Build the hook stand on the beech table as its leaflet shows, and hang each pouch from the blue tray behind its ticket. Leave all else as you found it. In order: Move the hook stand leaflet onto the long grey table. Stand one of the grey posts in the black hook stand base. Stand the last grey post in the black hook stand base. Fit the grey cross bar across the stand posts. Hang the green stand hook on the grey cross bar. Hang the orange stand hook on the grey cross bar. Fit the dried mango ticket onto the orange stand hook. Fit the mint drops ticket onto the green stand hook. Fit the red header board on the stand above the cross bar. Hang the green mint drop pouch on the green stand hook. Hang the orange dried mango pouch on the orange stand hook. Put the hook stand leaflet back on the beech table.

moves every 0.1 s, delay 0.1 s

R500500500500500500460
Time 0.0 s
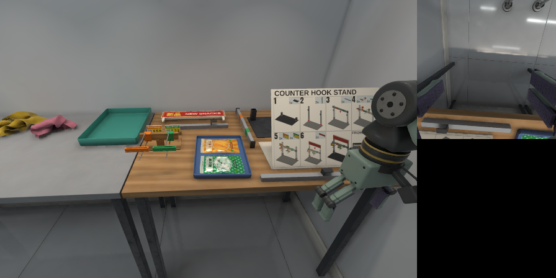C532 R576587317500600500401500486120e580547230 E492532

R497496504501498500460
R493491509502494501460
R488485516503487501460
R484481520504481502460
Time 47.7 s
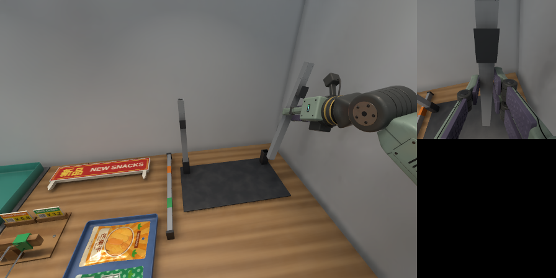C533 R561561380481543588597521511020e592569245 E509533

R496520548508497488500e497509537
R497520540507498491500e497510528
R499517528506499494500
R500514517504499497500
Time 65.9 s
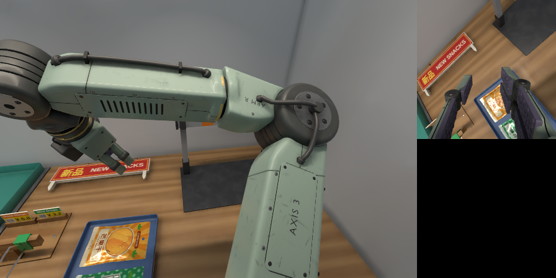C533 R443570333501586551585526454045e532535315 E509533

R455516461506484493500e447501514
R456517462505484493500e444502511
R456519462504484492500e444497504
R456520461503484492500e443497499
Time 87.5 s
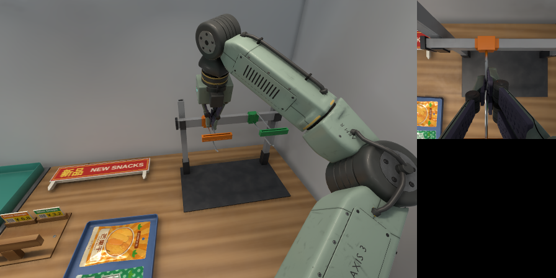C533 R501567376495595532598500518002e563553304 E509533

hold
hold
hold
hold
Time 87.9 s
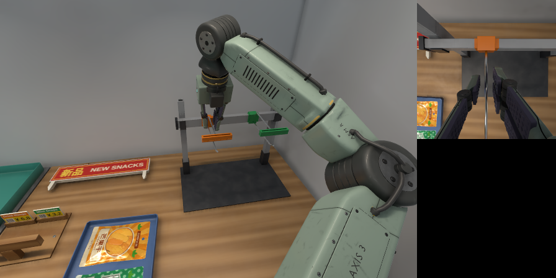C533 R501567376495595531598500518020e563553304 E509533

hold
hold
R500489496500500500520
R500479493
R497474490500501500500
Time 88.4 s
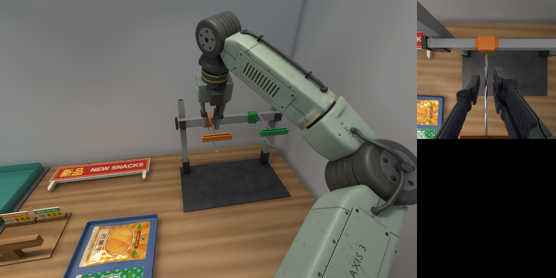C533 R501564375495595531598500518023e563552304 E509533

R491477489499502500500
R478485487498505500500e487483503
R465493486497510501500e482483507
R453502484495515503500e476485512
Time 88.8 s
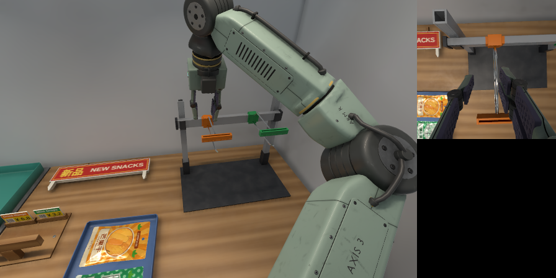C533 R495556370496595530599500512040e559546304 E509533

R447508483494518504500e472488515
R443513483494520505500e469490516
R442517483494520505500e467492517
R442520485495520504500e465494517
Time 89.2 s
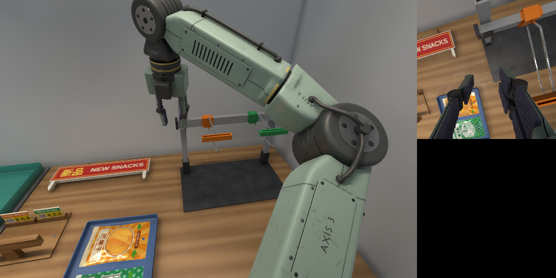C533 R473560363498597523599506486040e548540310 E509533

R442521486495520504500e464496517
R442523486495520505500e463498517
R443523487495519505500e463500515
R444524487494519506500
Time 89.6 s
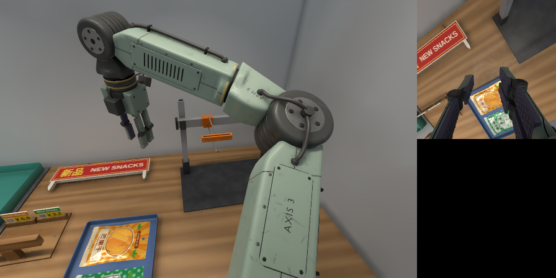C533 R449569357498599517590509458040e533538317 E509533

R443525488494519506500e459517520
R443525488495519506500e458521520
R444525489495518506500e459515514
R444524489495518506500e460511509
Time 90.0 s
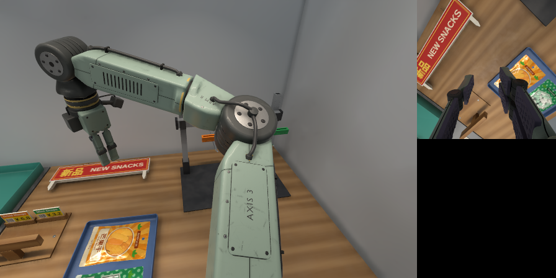C533 R426579352494599509575510435040e515543324 E509533

R443524489494518506500e459512507
R442523489494518507500e459513505
R441523489494518507500e458514503
R442523489494517507500e459515501
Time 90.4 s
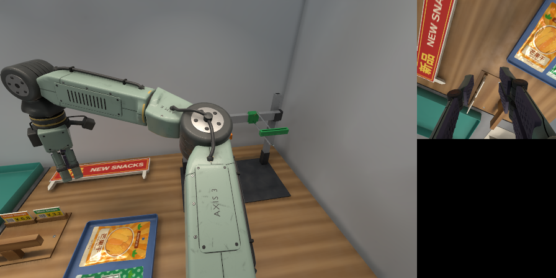C533 R402589347488599503555509417040e498548327 E509533

R442523489494517507500e458516499
R442523489493517506500e458517496
R443523489494517506500e458517494
R448523490495515505500e461517492
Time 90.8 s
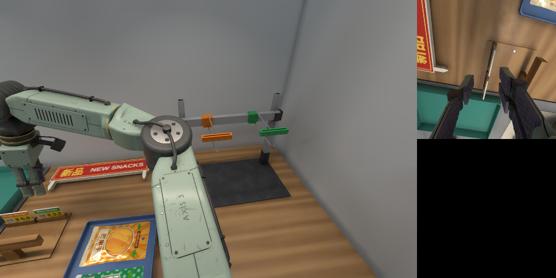C533 R378599342481598497532503405040e479554326 E509533

R455523492496511505500e466517492
R467520495498507504500e476512493
R479517498
R491509500
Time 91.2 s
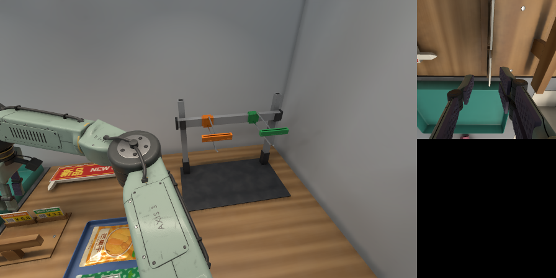C533 R360608338475597495518500402040e463561322 E509533

R497503501500500501500
hold
hold
R501509496
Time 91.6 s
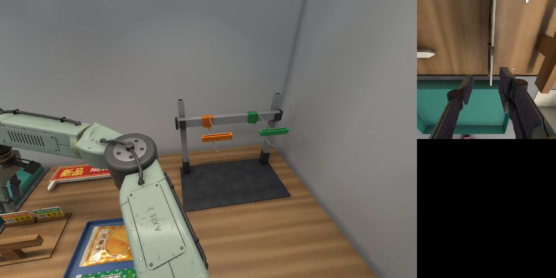C533 R360609338475597495518500402040e463562322 E509533

R502518493
R500524493
R497523496
R495521498
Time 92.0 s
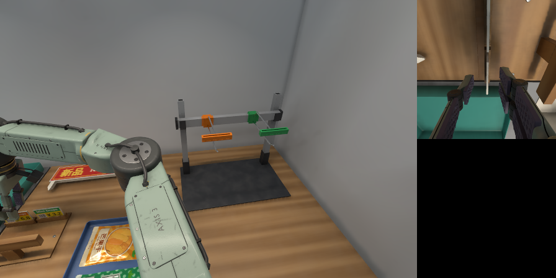C533 R359618336475597495518500402040e464566324 E509533

R495517499
R497510499e499501499
Re500499500
hold
